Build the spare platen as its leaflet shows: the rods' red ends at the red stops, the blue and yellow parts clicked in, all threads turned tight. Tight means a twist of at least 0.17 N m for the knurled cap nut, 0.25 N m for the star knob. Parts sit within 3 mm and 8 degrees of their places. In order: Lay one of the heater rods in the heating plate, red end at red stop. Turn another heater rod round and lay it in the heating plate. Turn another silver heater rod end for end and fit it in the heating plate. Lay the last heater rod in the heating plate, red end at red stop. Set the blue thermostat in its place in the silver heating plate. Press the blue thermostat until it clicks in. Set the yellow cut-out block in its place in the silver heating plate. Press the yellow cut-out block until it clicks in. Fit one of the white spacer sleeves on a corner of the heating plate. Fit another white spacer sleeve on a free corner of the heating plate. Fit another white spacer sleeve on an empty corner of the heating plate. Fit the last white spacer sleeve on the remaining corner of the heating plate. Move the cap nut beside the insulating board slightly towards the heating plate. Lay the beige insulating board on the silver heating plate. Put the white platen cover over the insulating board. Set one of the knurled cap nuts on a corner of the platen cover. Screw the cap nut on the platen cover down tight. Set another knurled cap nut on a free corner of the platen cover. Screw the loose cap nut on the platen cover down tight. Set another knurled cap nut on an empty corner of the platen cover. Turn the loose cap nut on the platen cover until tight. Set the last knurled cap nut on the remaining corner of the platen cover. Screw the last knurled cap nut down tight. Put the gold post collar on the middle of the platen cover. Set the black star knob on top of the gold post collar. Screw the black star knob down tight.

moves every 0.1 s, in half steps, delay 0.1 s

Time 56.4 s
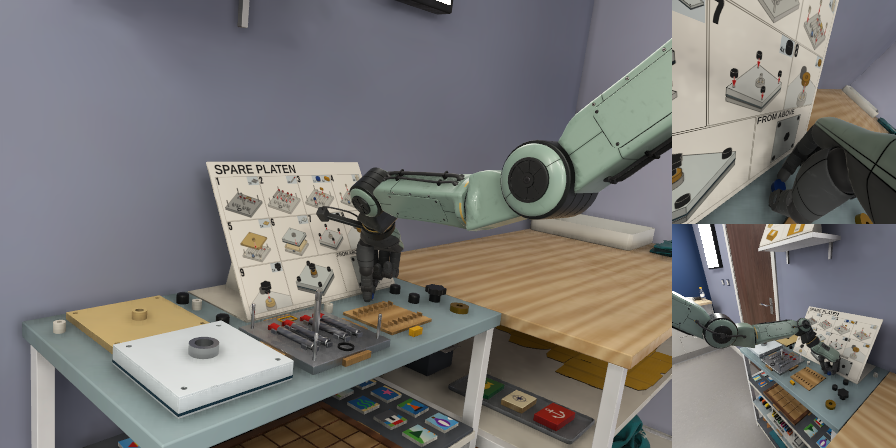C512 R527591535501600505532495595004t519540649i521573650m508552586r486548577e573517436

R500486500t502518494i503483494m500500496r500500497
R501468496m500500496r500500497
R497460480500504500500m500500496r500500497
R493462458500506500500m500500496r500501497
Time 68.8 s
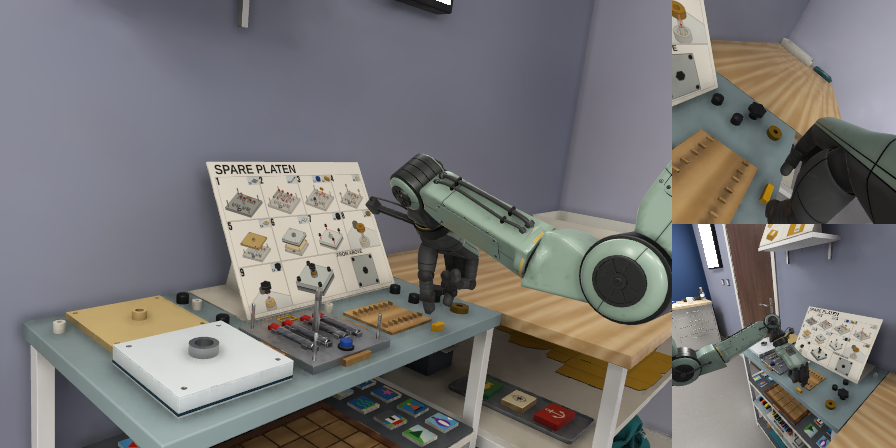C512 R557584498503600503570495571022t519528648i520585650m508553589r487548579e592540408

R502512501
R500504500
hold
hold
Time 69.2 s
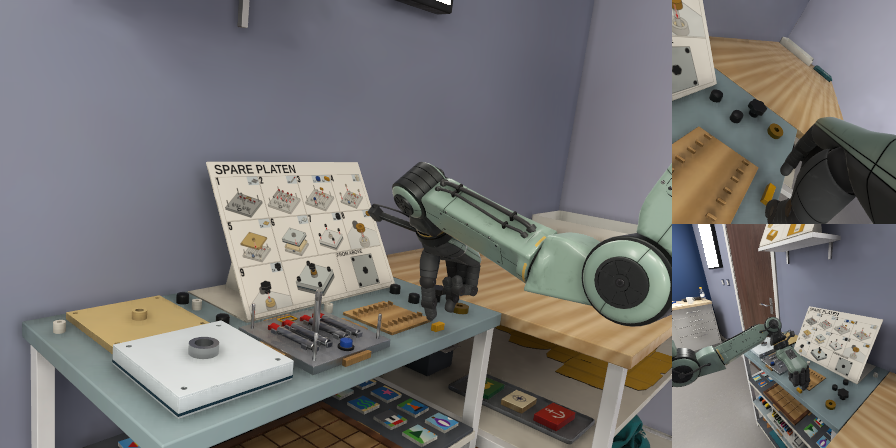C512 R557585499504600504570495571022t519528648i520585650m508553589r487548579e593540408

R500516500500502500500
R498530499t500501500i500498500
R498532499t500504500i501494500
R500526500
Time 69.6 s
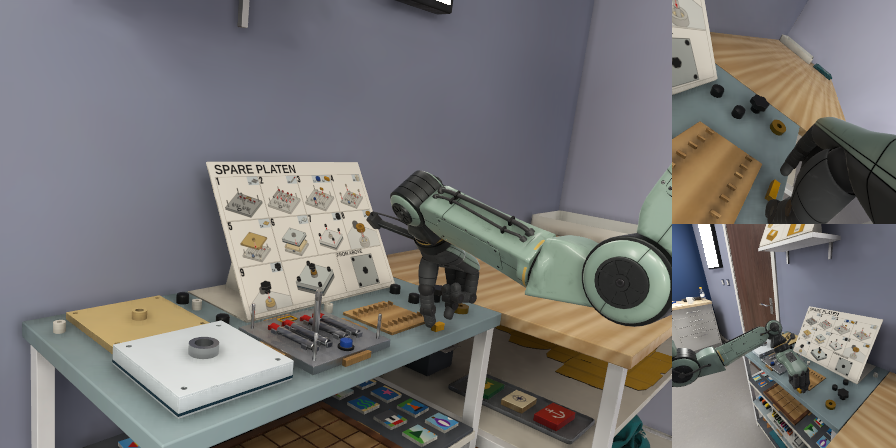C512 R557591498504600503571495570018t519530648i520582650m508553589r487548579e593541407

R500516500t500504500i501494500
Rt500503500i500495500
Ri500495500
R502504501t500503500i500495500
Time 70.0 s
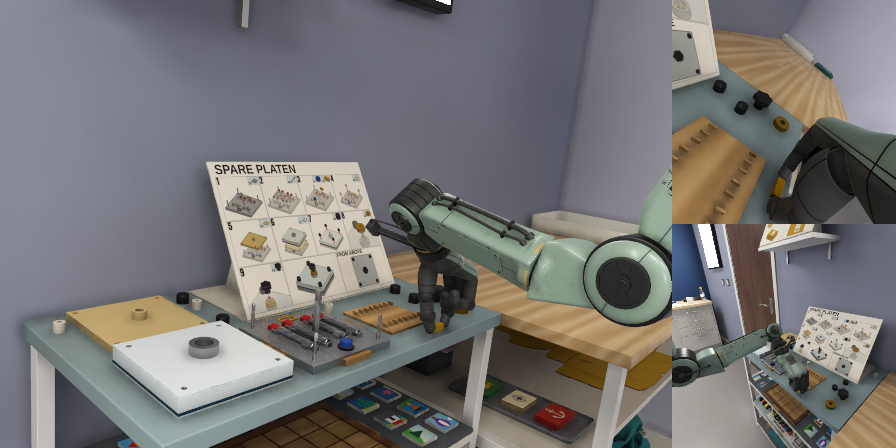C512 R557591498503600504571495570013t519532648i521576650m508553589r487548579e593541407

Rt501504500i501494500
Rt501502500i501497499
Rt501509498i501492497m500500498r500500498
Rt502515496i502487495m500500496r500500496
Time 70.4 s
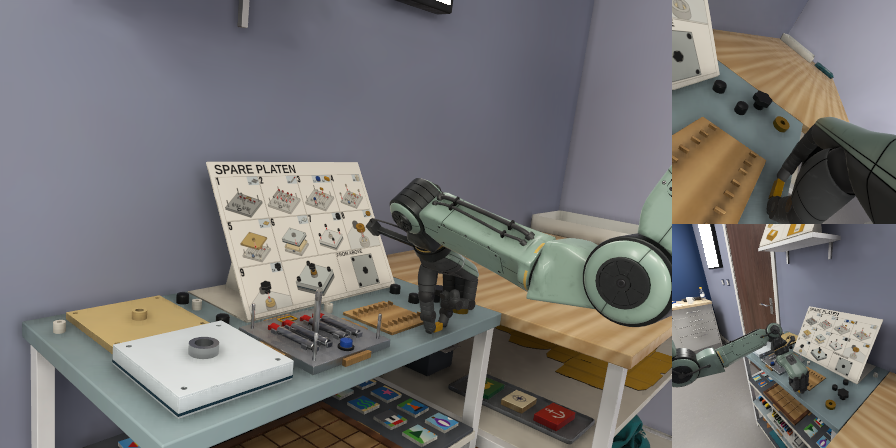C512 R557591499503600504571495570012t519532649i521573650m508553589r487548579e593541407

R500502500t502518495i502485495
R500486500m500500496r500500496
R498466499501496498500m500500496r500500497
R485458497500480500500m500500496r500500497
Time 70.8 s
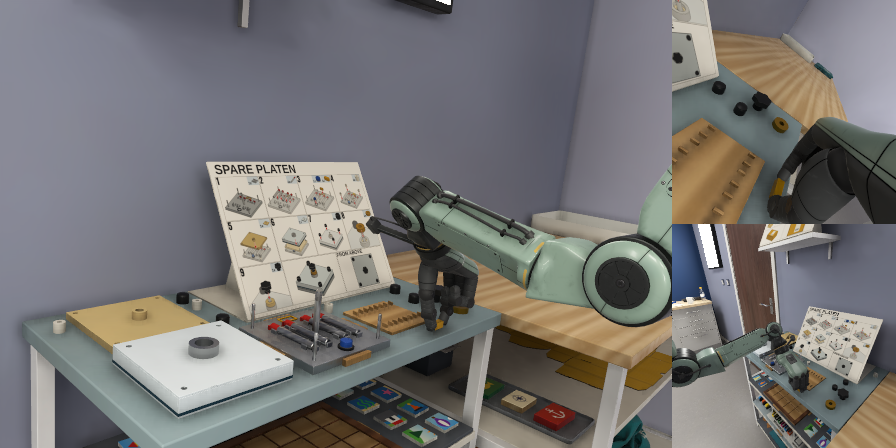C512 R556588499504600504570495571010t519534648i521573650m508553584r487549574e593541407

R470462493498462499500m500500496r500501497
R457478491498442499500
R447492489496428499500m500500496r500501497
R442496488496424499500
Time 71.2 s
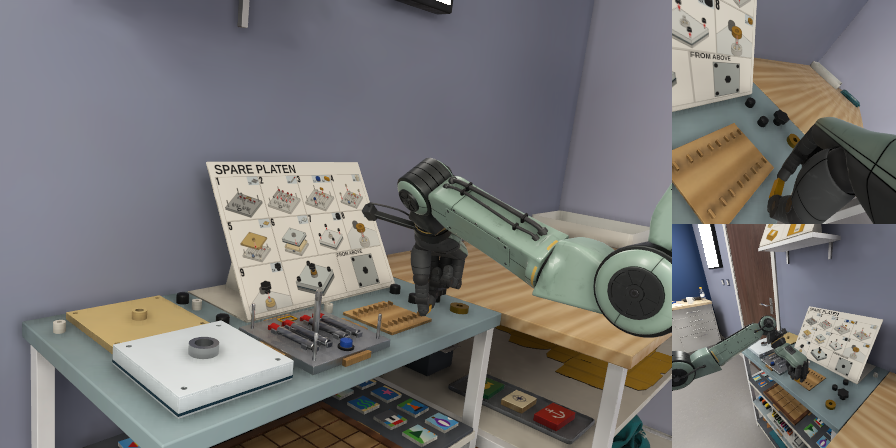C512 R547583497503600503536496593010t519534648i521573650m508553580r486550571e596543403

R442496488496424502500m500500497r500501497
R445498487496424502500m500501497
R447496489498424503500
R445496490498426503500r500501499
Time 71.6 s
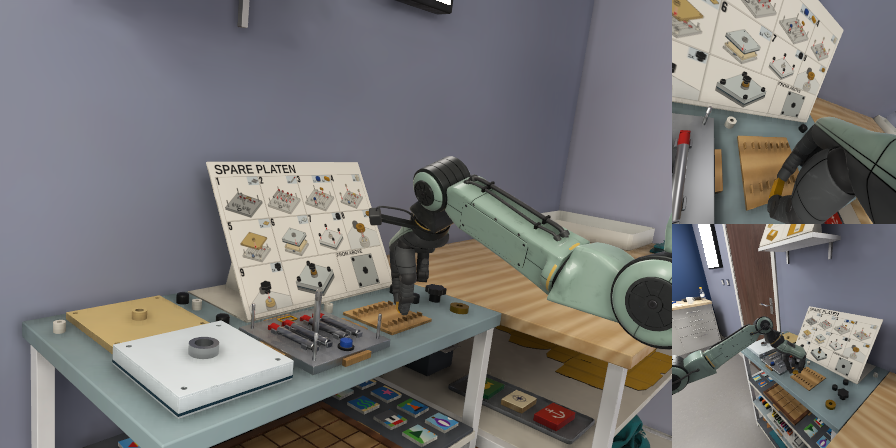C512 R535582494502600501478499598011t519534648i521573650m508554576r486551568e599544401

R445496490498430503500
R454496492498440503500
R465498494498454503500
R481500496498472503500
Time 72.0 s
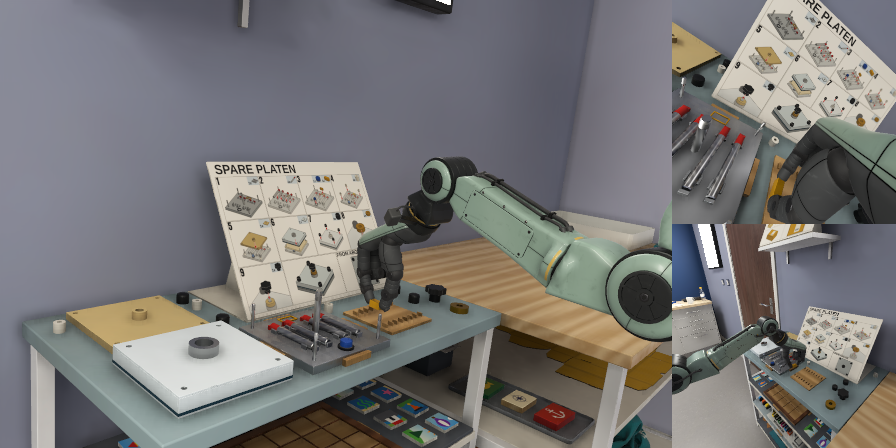C512 R525581492501600501438500578011t519534648i521573650m508554575r486551567e598543405

hold
hold
hold
hold
R501500498 B501500500
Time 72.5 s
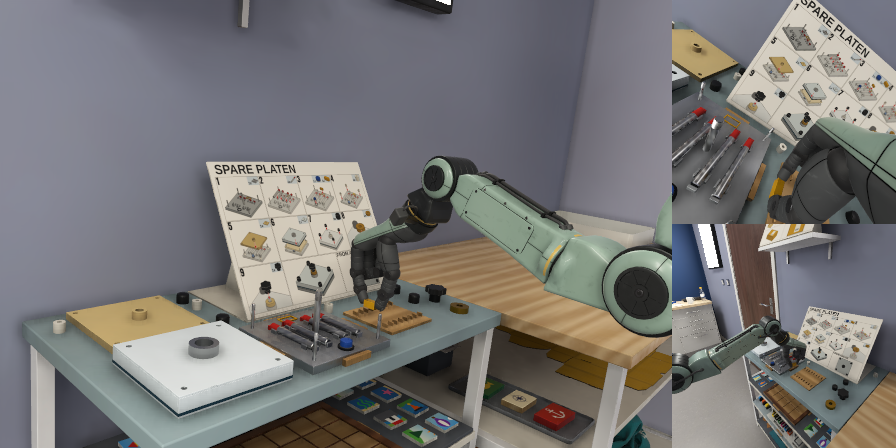C512 R524581492500600500434500575011t519534648i521573650m508554575r486551567e598542405

R505500496 B503500500
R506500495 B505500500
R506500492 B506500500
R508502489 B506500500
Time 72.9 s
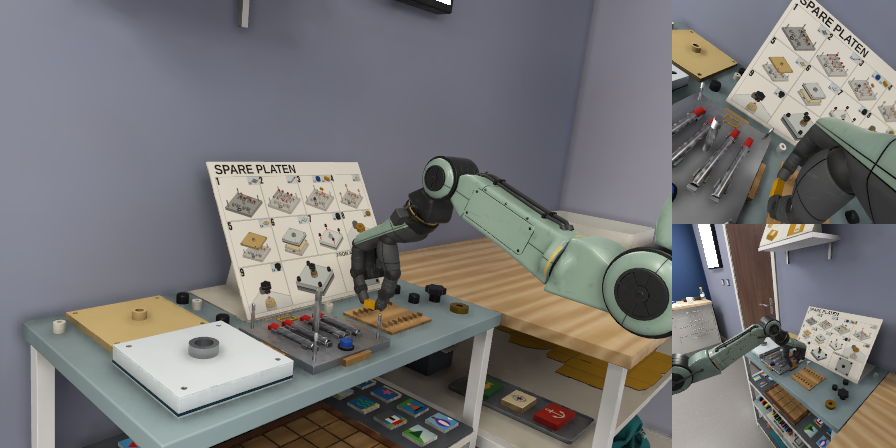C512 R524581492500600500434500575011t519534648i521573650m508554575r486551567e598543405

R511502488 B507500500
R512500487 B509500500
R513498485 B510500500
R514502483 B511500500
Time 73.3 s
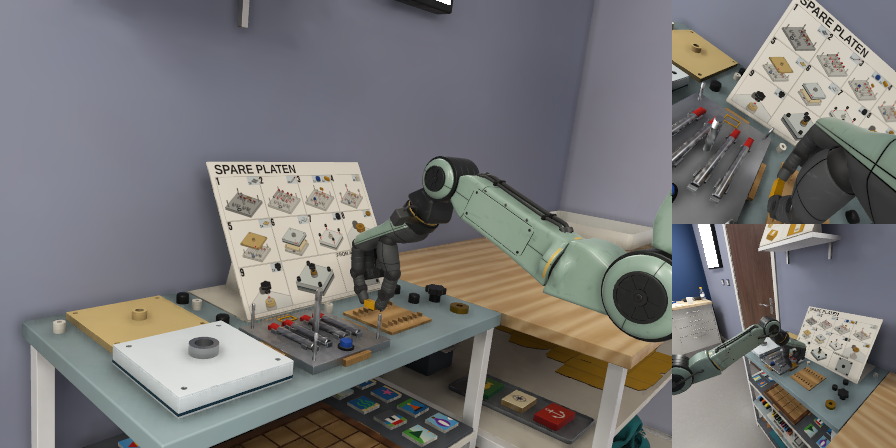C512 R524581492500600500434500575011t519534648i521573650m508554575r486551567e598544405

R517502483 B512500500
R518500481 B513500500
R518500478 B514500500
R518500478 B514500500
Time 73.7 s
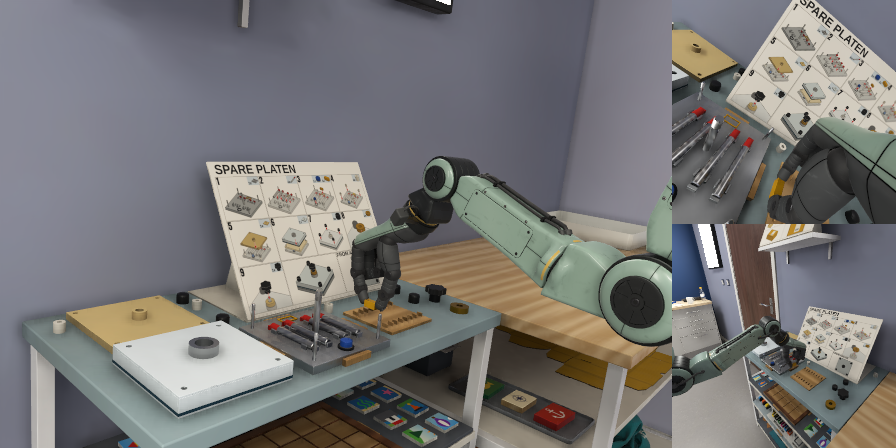C512 R524581492500600500434500575011t519534648i521573650m508554575r486551567e597546405

R520500480 B515500500
R522500476 B515500500
R522500476 B516500500
R520500475 B516500500
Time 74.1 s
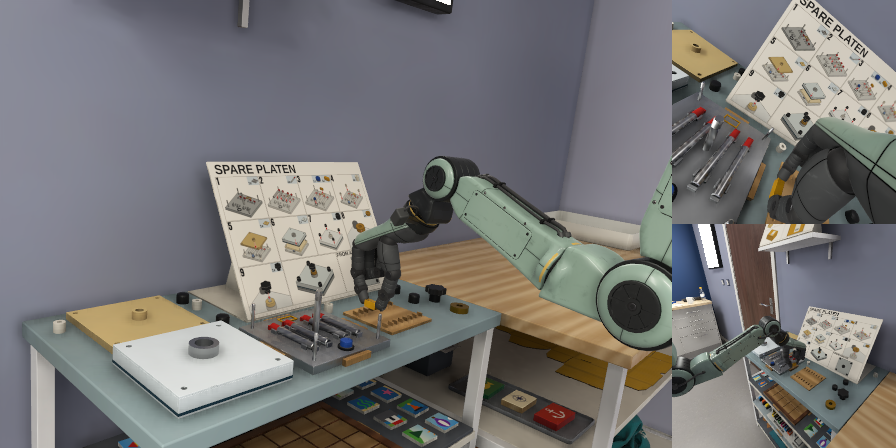C512 R524581492500600500434500575011t519534648i521573650m508554575r486551567e597547405

R521500474 B517500500
R523502475 B517500500
R523500475 B516500500
R520500475 B516500500
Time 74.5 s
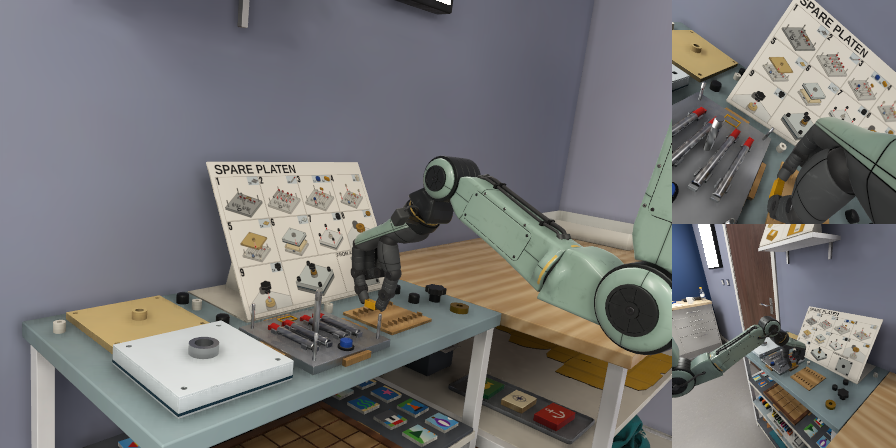C512 R524581492500600500434500576011t519534648i521573650m508554575r486551567e596548405

R521500474 B516500500
R522500476 B516500500
R521502478 B516500500
R521500478 B516500500
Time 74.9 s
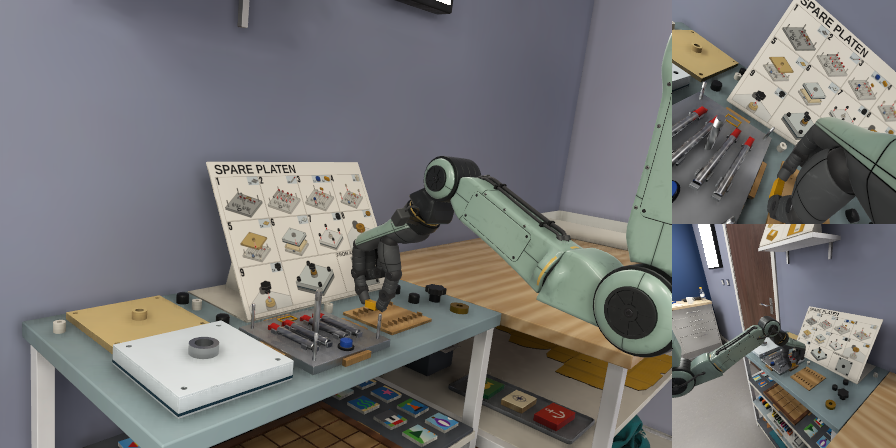C512 R524581491500600500434500575011t519534648i521573650m508554575r486551567e596548404

R518500478 B515500500
R518500478 B514500500
R518500481 B513500500
R518500481 B512500500
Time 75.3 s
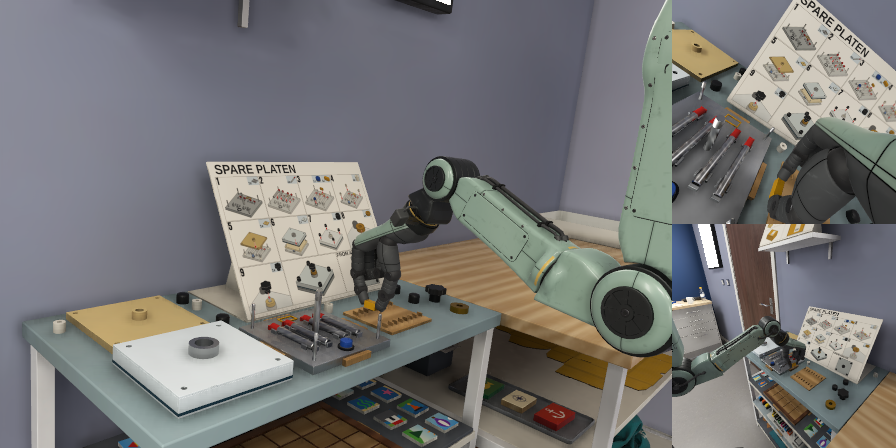C512 R524581492500600500434500575011t519534648i521573650m508554575r486551567e595548404

R516500482 B511500500
R513500485 B510500500
R512500487 B509500500
R511498488 B508500500
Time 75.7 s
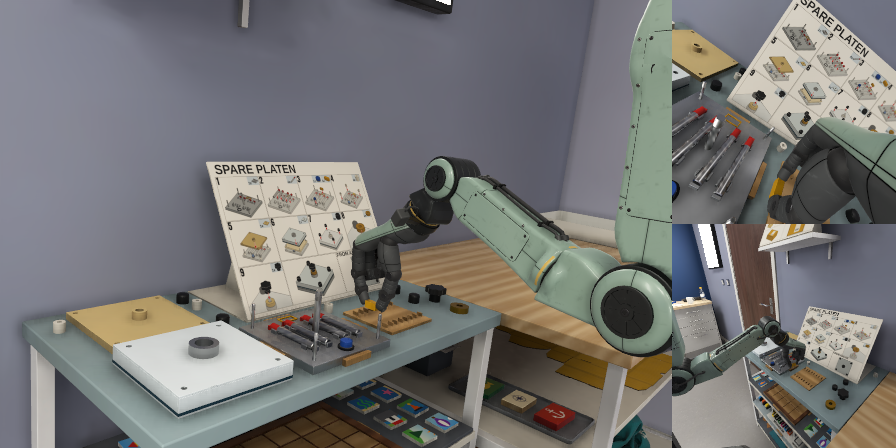C512 R524581491500600500434500575011t519534648i521573650m508554575r486551567e595548403

R510500490 B507500500
R509502491 B506500500
R506500492 B505500500
R505498494 B504500500
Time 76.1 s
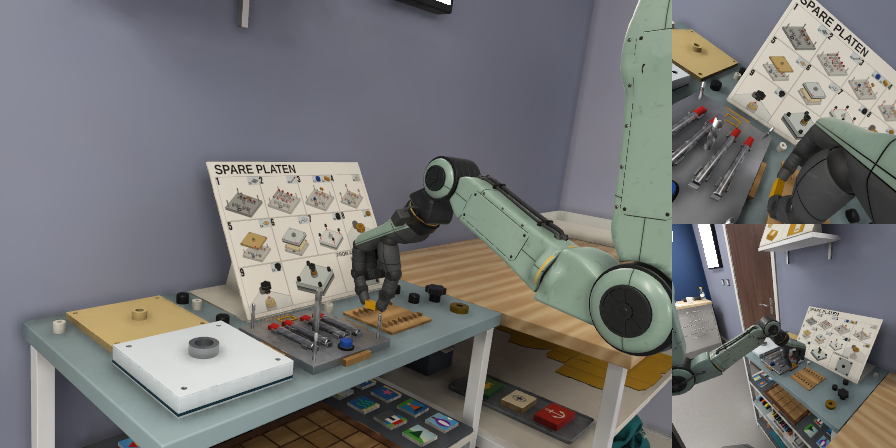C512 R524581491500600500434500575011t519534648i521573650m508554575r486551567e594547403

hold
hold
hold
R498482499500496500500
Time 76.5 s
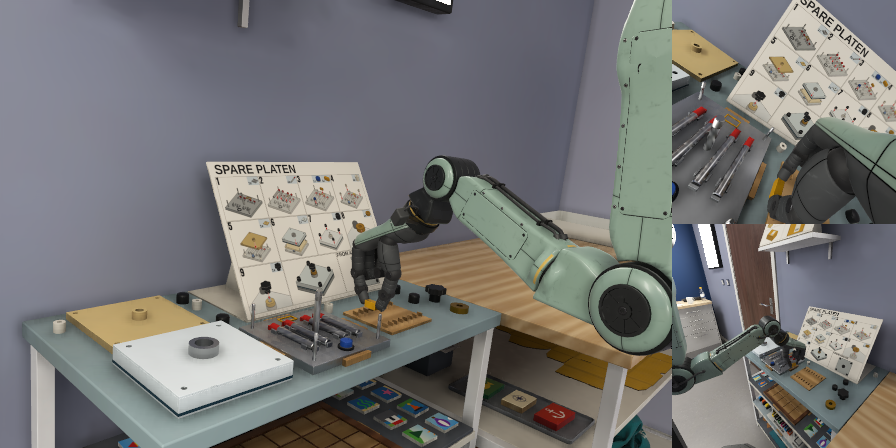C512 R524581491500600500434500575011t519534648i521573650m508554575r486551567e594547403

R491468499500490500500
R475474497500470500500
R460484494499450502500
R451496492497436500500
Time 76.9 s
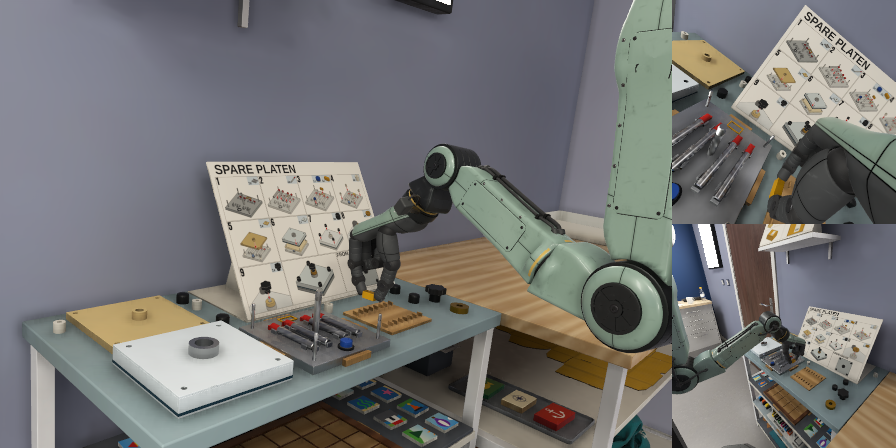C512 R521576491500600500423500564011t519534648i521573650m508554575r486551567e591548408

R445504490497426500500
R441506490498422503500
R441506490498422503500t503517496
R441506490498422503500
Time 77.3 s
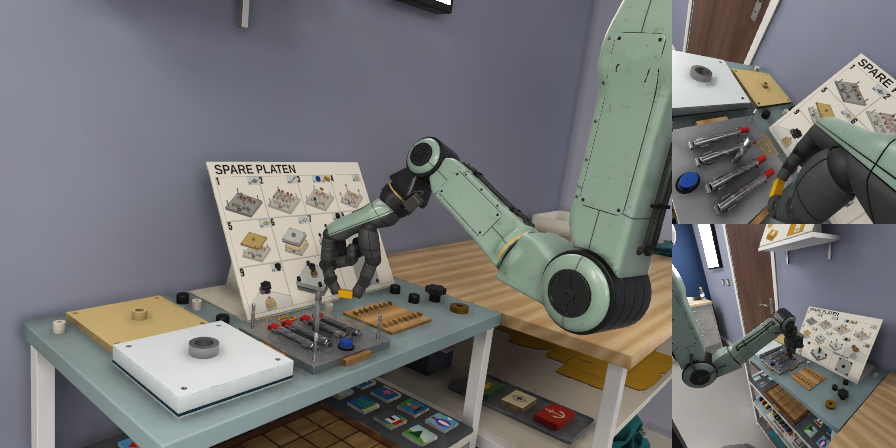C512 R509577488499600499401499513011t519534648i521573650m508554575r486551567e581547423

R441506490498422503500
R441506490499424504500
R441508490499426504500
R448512490498432503500
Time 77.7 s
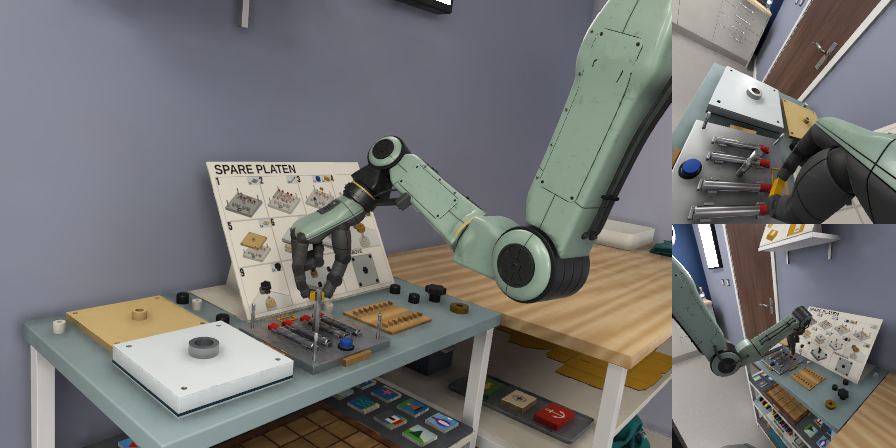C512 R496578486498600498410498456011t520534648i521573650m508554575r486551567e568543440

R457518491498444503500
R475524494499468502500
R491524499499488502500
R498514499
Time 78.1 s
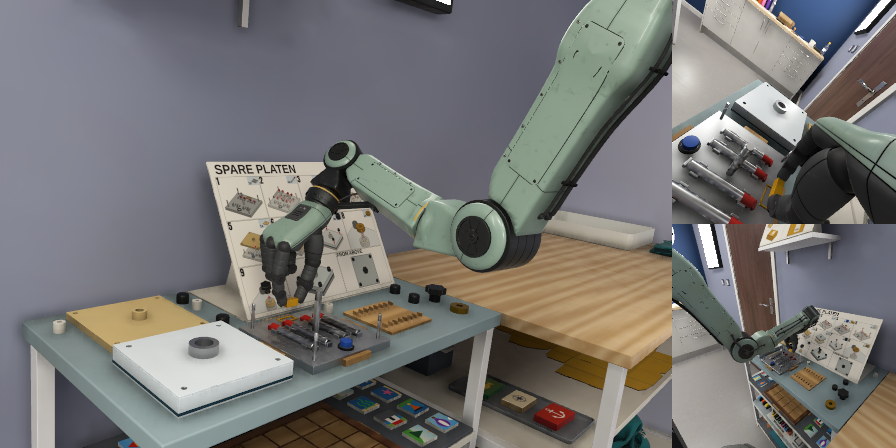C512 R488584485498600496431496428011t520534648i521573650m508554575r486551567e560539447

hold
R500500500500500500500
hold
R500502500
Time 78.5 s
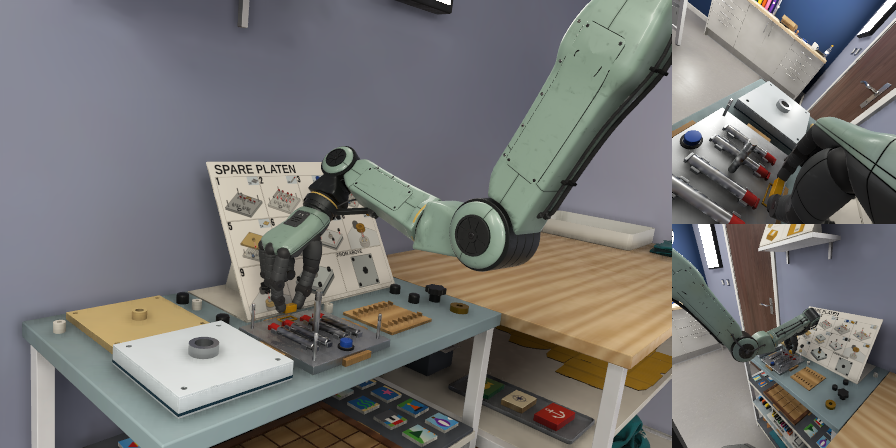C512 R488584485497600496431495428011t520534648i521573650m508554575r486551567e560539447

R500508500502504501500
R500514503502508501500
R500516503
R499514502t501513497i501489497
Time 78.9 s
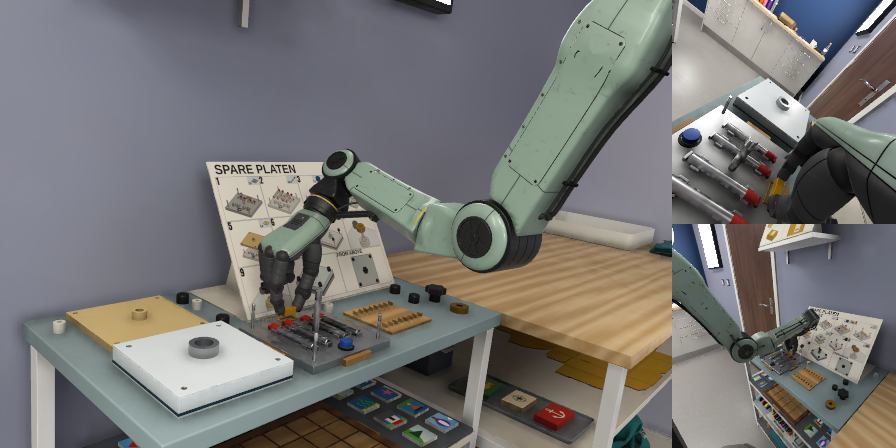C512 R488586485497600497429495430011t520534648i521573650m508554575r486551567e561539446

R499508502500502500500t500504499i500496499
R500502500t500499500i500500499
Ri500500499
Rt500499500i500501500
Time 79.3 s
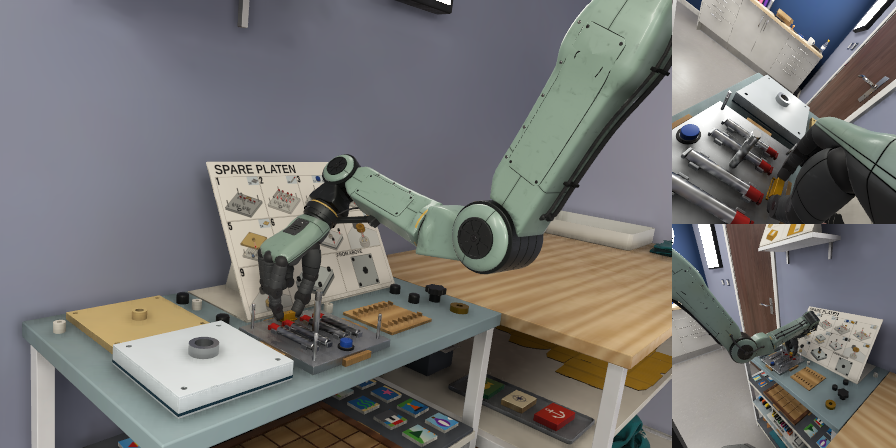C512 R487588485497600497428495431013t519532649i521574650m508554575r486551567e562540445

hold
Rt501497500i500503500
Rt500495500i499507500m500498503r500499504
Rt500496500m500499505r500499506
